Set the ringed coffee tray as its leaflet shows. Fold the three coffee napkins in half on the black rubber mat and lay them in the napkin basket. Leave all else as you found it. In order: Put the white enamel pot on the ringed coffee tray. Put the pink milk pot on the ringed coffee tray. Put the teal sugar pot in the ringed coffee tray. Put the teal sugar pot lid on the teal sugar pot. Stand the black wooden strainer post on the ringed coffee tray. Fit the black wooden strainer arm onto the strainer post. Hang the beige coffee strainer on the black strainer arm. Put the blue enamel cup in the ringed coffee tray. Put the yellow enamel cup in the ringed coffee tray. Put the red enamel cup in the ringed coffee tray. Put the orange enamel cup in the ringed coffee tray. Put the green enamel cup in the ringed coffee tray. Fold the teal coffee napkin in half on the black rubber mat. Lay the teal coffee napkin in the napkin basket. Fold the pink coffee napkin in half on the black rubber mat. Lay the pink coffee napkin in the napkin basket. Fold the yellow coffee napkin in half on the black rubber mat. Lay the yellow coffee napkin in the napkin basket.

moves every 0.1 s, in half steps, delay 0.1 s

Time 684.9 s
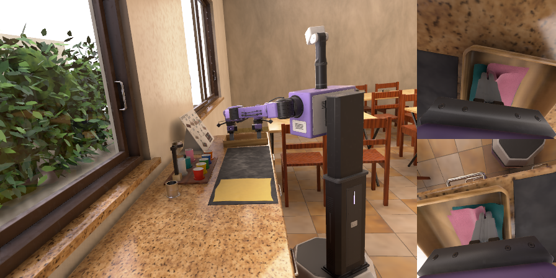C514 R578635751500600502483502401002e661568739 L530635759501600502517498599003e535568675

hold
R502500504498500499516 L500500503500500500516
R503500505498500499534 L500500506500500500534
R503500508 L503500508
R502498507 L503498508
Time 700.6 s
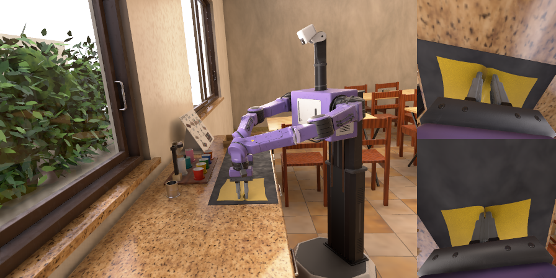C514 R529638582500600500599500484002e560572659 L521639534500600500401500517016e604570532

hold
hold
L500508497
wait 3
L500506497500500497492
L500506497500500497492
L498506499
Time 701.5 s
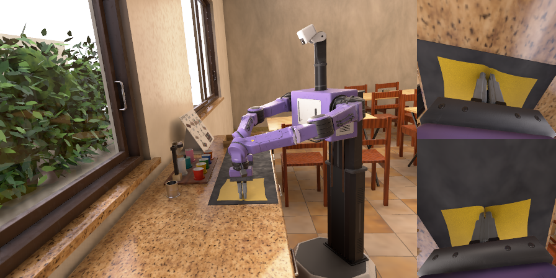C514 R529638582500600500599500484002e560572659 L521639534501600500401501517007e603569532

L498506499500500500500
R501504498
hold
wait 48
L498504499
L498502499500500500506
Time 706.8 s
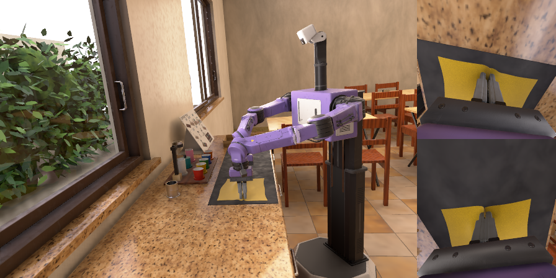C514 R529638582500600500599500484002e560571659 L521638534501600500401501517007e604569532

hold
hold
hold
L498502499500500500494
L498502499500500500493
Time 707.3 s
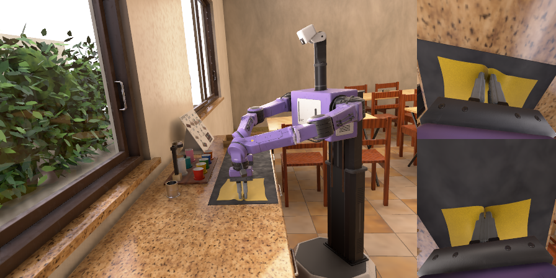C514 R529638582500600500599500484002e560571659 L521638534501600500401501517005e604569532

hold
L498502499500500500495
hold
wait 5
R500496500 L500496500
R500488500 L500486500
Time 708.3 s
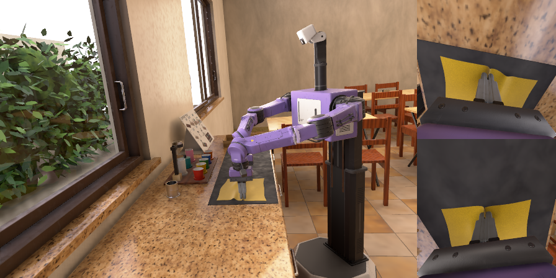C514 R530638582500600500599500484002e560571659 L521638534501600500401501517002e604569532

R502468501 L500468503
R502450504 L502448504
R502434507 L503432508
R503426508e490464515 L502424510
R501422514e487468521 L501422517502500501500
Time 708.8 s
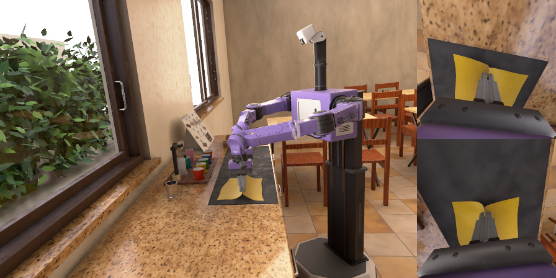C514 R530627583500600500599500484002e558565662 L522627535500600499401500517002e605563530

R499424523 L499424523
R494430534 L496430536e495472506
R491440548 L491438550
R488450561 L488450561
R484458568 L484456568
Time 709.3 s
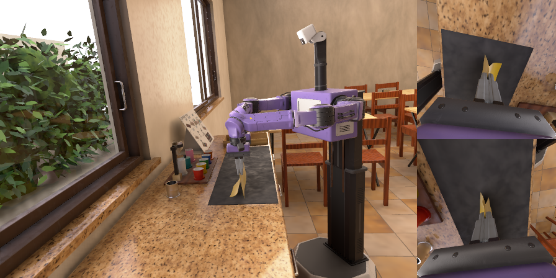C514 R528612591500600499599500484002e554557671 L520611544499600500401499517002e604557532

R482468574e483482572 L483468572
R483472575e484492571 L482472574
R483476572 L484478571
R485480566 L485478566
R487484555 L487482555
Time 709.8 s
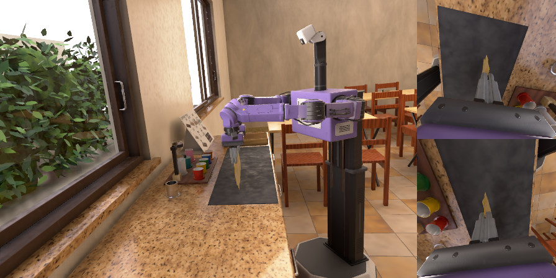C514 R524605607500600499599500484002e551554687 L516605560500600500401500517002e598553540

R491488545 L489486543
R492492530 L494492529
R494494519 L496494517
L498496509
R500498503 L499498504
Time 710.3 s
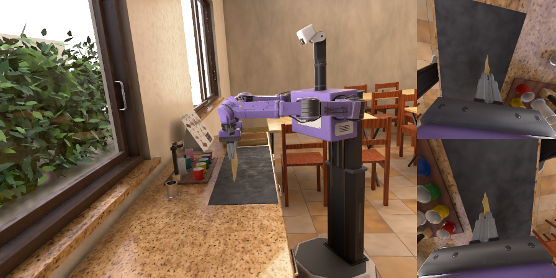C514 R523603614500600500599500484002e551553693 L515603567500600500401500517002e596551544

hold
hold
hold
R503506500 L503504500
R506512500 L507512498e499512492
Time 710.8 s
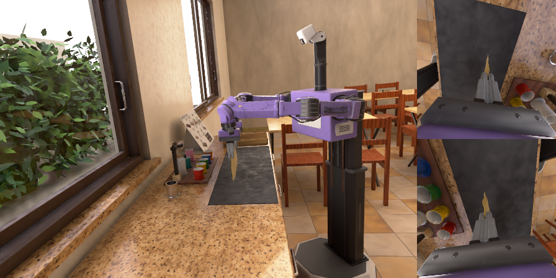C514 R523603614500600500599500484002e551553693 L515603567500600500401500517002e596551544

R511522499 L513524498
R515532497e498522506 L518534497
R522542495500502500500 L525542495
R529548493 L529548496501498498500
R535548493 L536550494
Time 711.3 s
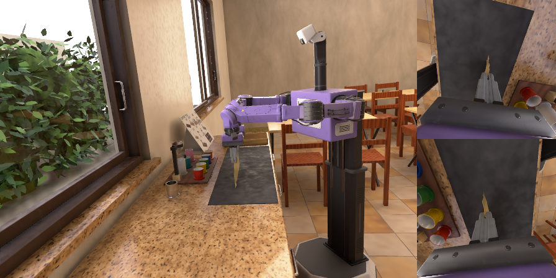C514 R527611614500600500599500483002e550557694 L519611566500600500401500516002e599555539

R539546494 L539548494
R542544494 L542546494
R542544494e499524504 L545544494e526518464
R545544494e499526502 L545544494e528522464
R546542492 L546542492
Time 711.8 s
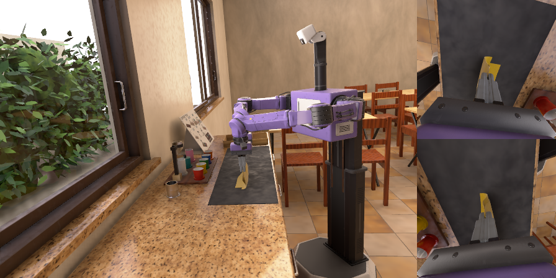C514 R535621612500600500599500483002e550560695 L528621565500600500401500516002e603557532

R546542492 L545542494
R547542491 L546542492
R547540491 L548540493
R547538491e501522493 L549538492
R546534492 L546534492
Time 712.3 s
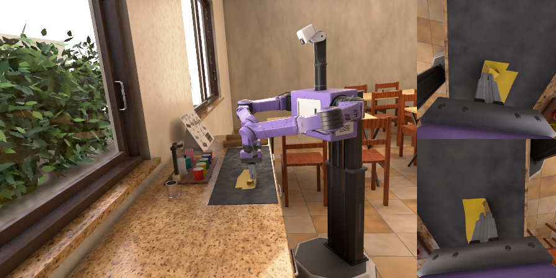C514 R547631610500600500599500483002e550565693 L539631563500600500401500516002e612561523

R545530494 L543528492
R538522496 L536522494
R529516496 L531518495e519510484
R520510496 L521512497e515508489
R513508498 L514508499e509506492
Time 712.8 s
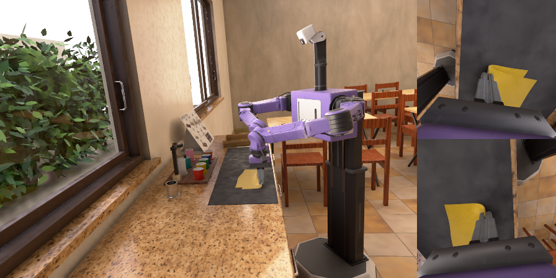C514 R555636609500600500599500483002e550567691 L547636562500600501401500516002e617563519

Le506502500
L503500500
R503500500
hold
hold
R506500500500500500520 L503500500500500500518
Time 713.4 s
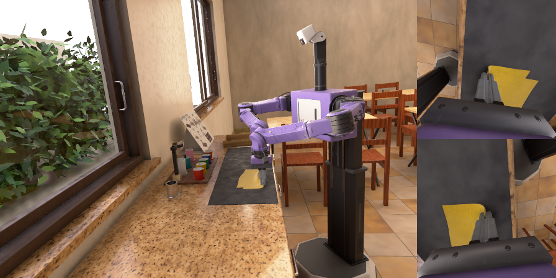C514 R556637609500600500599500483002e550567691 L548636561500600501401500516002e618564518

R511500499500500500540 L506500500500500500534
R515500497500500500540 L508498499
R514496499500500500513 L508496499
R510492498 L507492498
R507486498 L504486498498500499532
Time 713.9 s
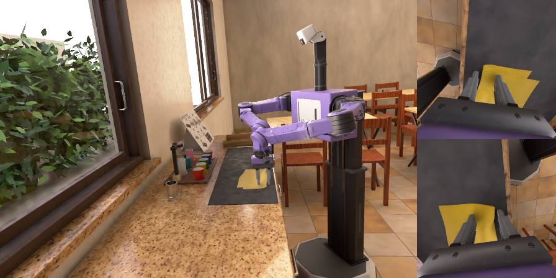C514 R558636608500600500599500483048e550567690 L549636561500600501401500516036e619563517

R504480498 L503480500
R502478501e499494507 L502478501
R500478503 L502480501
R502484501 L500482500
R500490500
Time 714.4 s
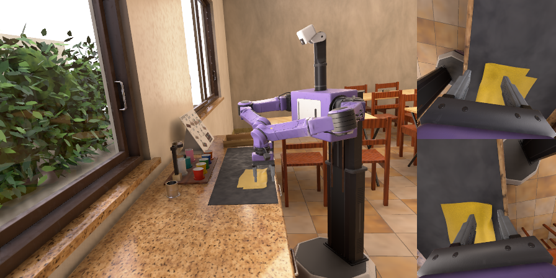C514 R559632608500600500599500483048e550565691 L550632561501600500401501516068e619561517

hold
hold
hold
R501502498 L499504502
R501508498 L499508502500500503500
R501516496500498503500 L502516501
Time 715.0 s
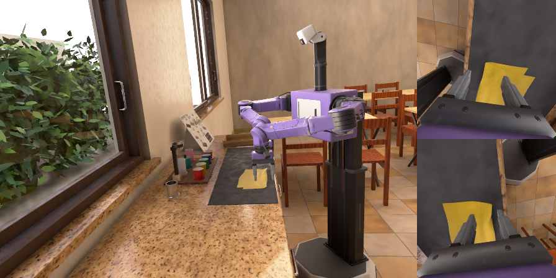C514 R559631608500600500599500483048e550565691 L550631561501600500401501516068e619561517

R502522494 L502522501
R502524494 L502526501502500501500
R501522496500500503500 L499524502500502503500
R500516497 L500516500
R501510498 L500510500
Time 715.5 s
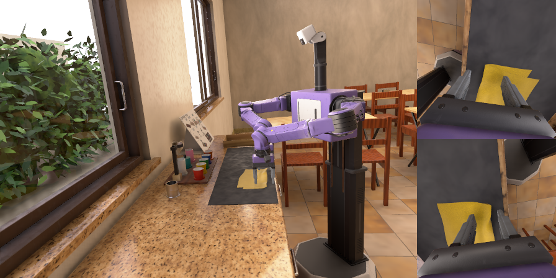C514 R559636607498600500599502484048e550566689 L550636561499600500401499517068e619563517

R501506498
L500502500
hold
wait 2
R500502500 L502504501
R500506500 L500508500
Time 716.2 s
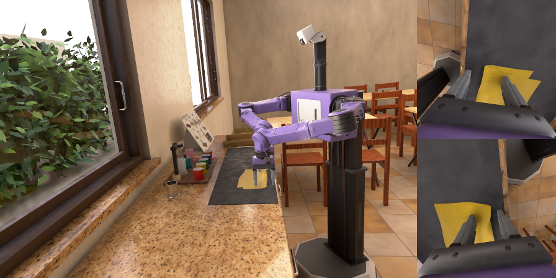C514 R559637607498600500599502484048e550567688 L550637561498600500401498517068e619563517

R500508500 L500508500
R500508500 L500506500
R500506500 L500504500
R500506500 L500504500
L500504500
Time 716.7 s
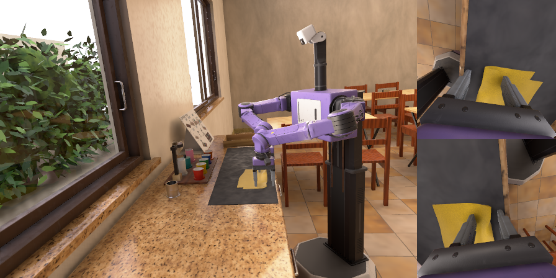C514 R559639607498600500599502484048e550567688 L550639561498600500401498517068e619564517

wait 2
L501504498
L504504498
R500504500 L507504495501500498493
R501504498 L509504492
R500504497 L511504491500500500492
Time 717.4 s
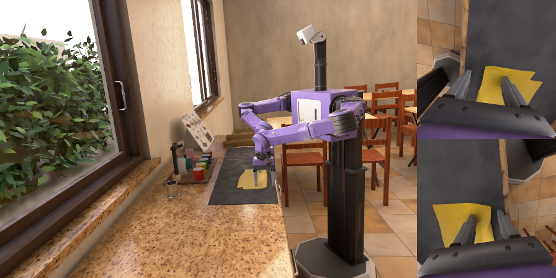C514 R559639607497600500599503484048e550567688 L550639561498600500401498517062e620564517

R500504497 L511504491
R501504496 L509506492498500499493
L508506491
L506504492501500498493
hold
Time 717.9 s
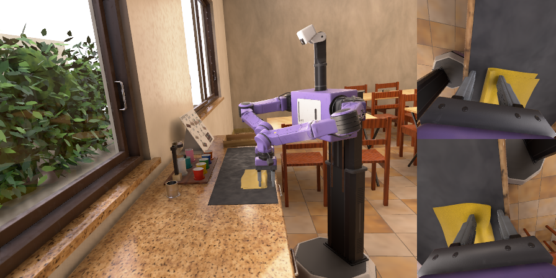C514 R559639606497600500599503483048e550567687 L552639560497600500401497517049e622563516

hold
L503506497
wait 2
R498504499 L500506497
R496504499 L497506497
R490504499498500499492 L494506498500498497493
R487504500 L491506498
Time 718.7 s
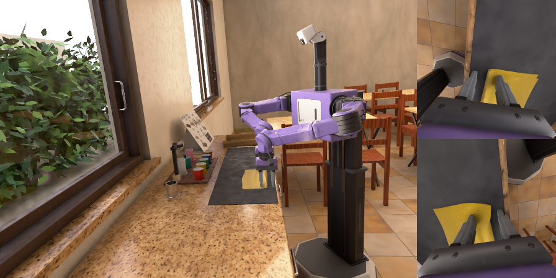C514 R559639606497600500599503483047e550567688 L552639560497600501401497517042e622563515

R486504501500500500492 L489506498498500499489
R486504501 L489506501498500499500
R487506502500500500490 L489506501498500499494
R487504502500500500490 L489506501
R487506502500500500493 L492506501501500498494
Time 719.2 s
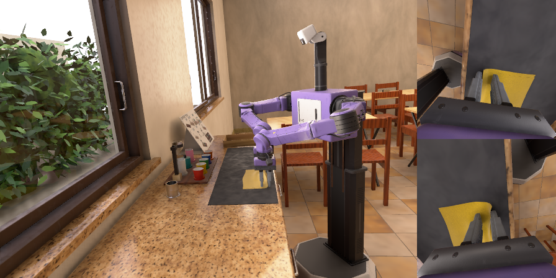C514 R557638606497600500599503483022e550567688 L550639560498600500401498516022e620563517

L493504499
hold
R493504502 L496506499
hold
hold
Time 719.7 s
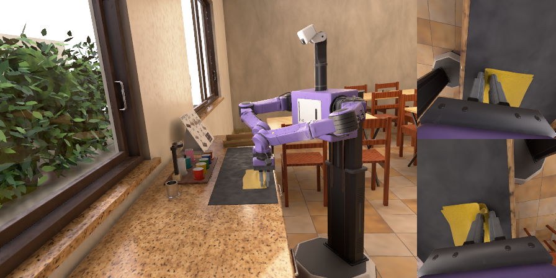C514 R556638606497600500599503484016e550567688 L550638560498600500401498516016e620563517

hold
L494504500
R494502500500500500492 L494502500500500500492
R493500502500500500492 L494502500500500500492
L497502500500500500495
R497502500500500500495
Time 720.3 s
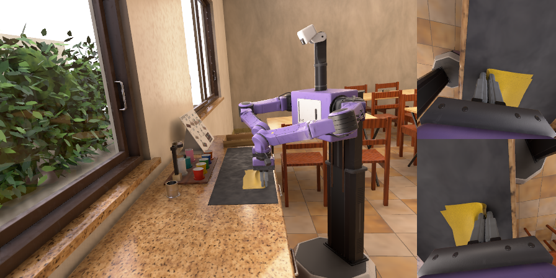C514 R555638606497600500599502483006e550567689 L549638560498600500401498516007e619563517

R500502500
hold
hold
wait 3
R497494500 L497494500
R496482502501498498500 L494482500
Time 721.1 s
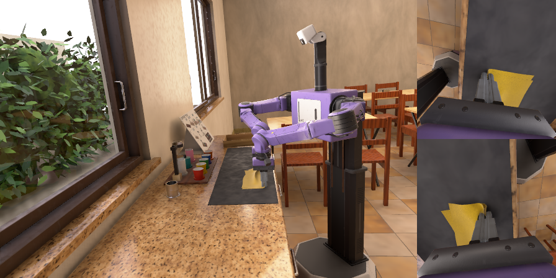C514 R555638606497600500599503483002e550567689 L549638560498600500401498516002e620563517

R492460501 L490460499498500499500
R487440500501498498500e499470504 L486440501498498499500e493482505
R483420499500496497500e499462504 L483420501500496497500e489468509
R477408499501496496500e502458501 L480410502
R471404497501496496500e503454500 L473402498500496497500
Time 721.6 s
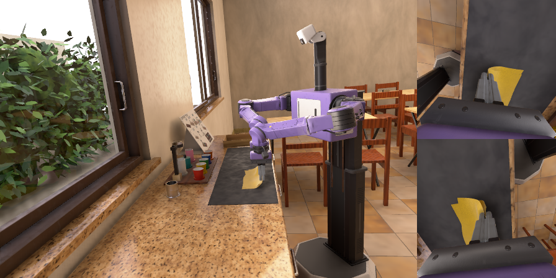C514 R553626606499600500599501486002e550560690 L546626560499600500401499515002e618557518

R466404494501496498500e504456495 L470402495
R461406490501494498500 L465404491498496499500
R457410489 L462410489500496500500
R456416486500496500500 L462418489500494500500
R458426488500496500500e508470481 L464426487
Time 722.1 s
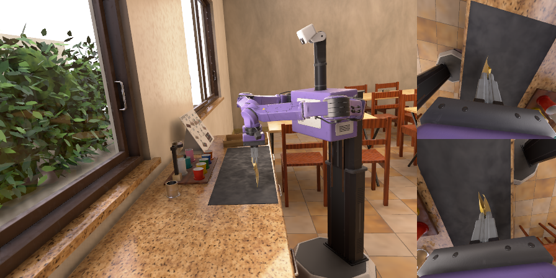C514 R544605605501600501599499489002e552549687 L539605558500600500401500512002e614547523

R462440489500496500500e507480482 L469438490500496500500
R471452491500496500500e507482482 L475452492
R480466493e505490488 L483466496500498500500
R487478497e504492493 L490480497
L494488498
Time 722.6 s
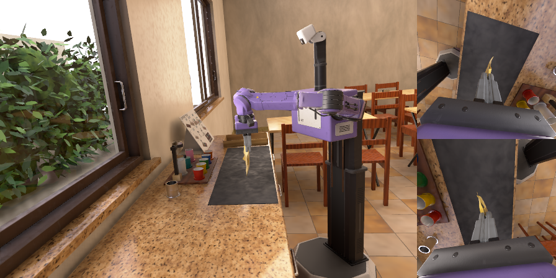C514 R537593602501600501600499492002e553545684 L533593556500600500400500509002e611543527

hold
R500500500 L500498500
hold
hold
hold
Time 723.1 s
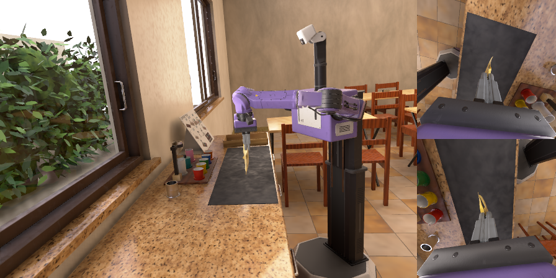C514 R537592602501600501600500491002e553545684 L532592556500600500400500509002e611543528

hold
hold
hold
hold
hold
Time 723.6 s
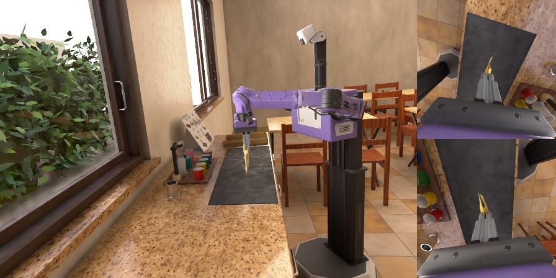C514 R537592602500600501600500491002e553545684 L532592556500600500400500509002e611543528

B500500498
B500500493
B500500486
B500500478
B500500471
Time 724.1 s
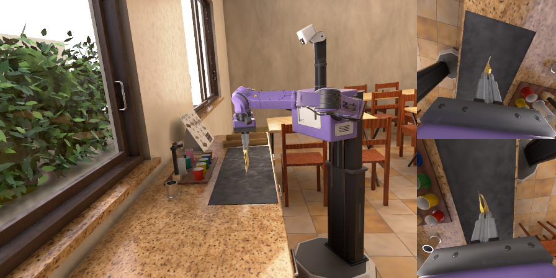C514 R536592605500600501599500489002e555545688 L530592559500600500401500512002e607543529

R499500504 L499500504 B500500464
B500500457
B500500450
B500500445
B500500440
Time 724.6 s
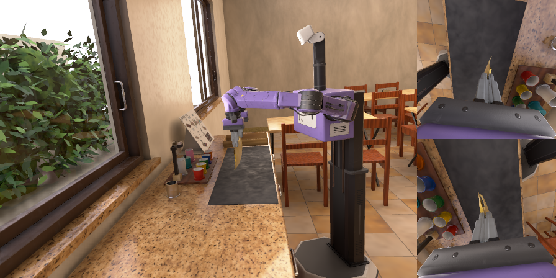C514 R531592625501600501596500473002e564545705 L519592581500600500404500527002e588543540

L500500503 B500500434
B500500429
R500500503 L500498503 B500500426
L500498503 B500500423
B500500420
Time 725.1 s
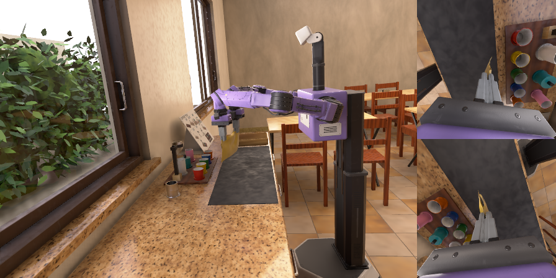C514 R531592659501600500586499449002e584545727 L507592619500600500414500551002e564543562

B500500418
B500500417
R503498500 B500500416
B500500416
B500500416
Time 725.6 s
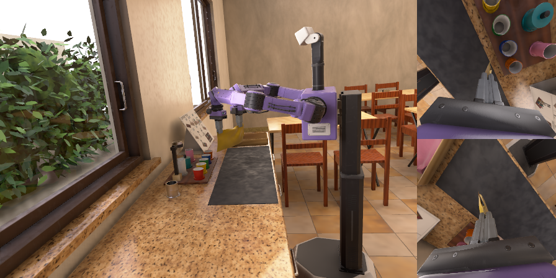C514 R543592697501600500566499425002e614545746 L508592667500600500434500575002e544543595

B500500418
B500500420
B500500422
B500500425
B500500430
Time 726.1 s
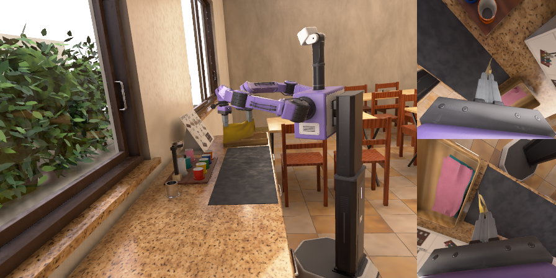C514 R564592729501600500541499409002e647545754 L522592710500600500460500591002e535543631

B500500435
B500500440
B500500445
R498500499 L500500497 B500500451
B500500457
